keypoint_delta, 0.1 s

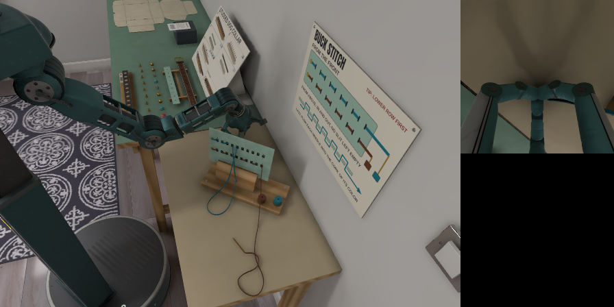R 65 879 873, 0 100 -1, -72 -1 -69, 0, tips 0 -6 136, 6 4 136, -10 6 136. Base. Camera 889, 3 74 67, 100 -4 0

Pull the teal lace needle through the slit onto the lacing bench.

R500511500500501501500501501t500512490i483490484m515491487 B500500500
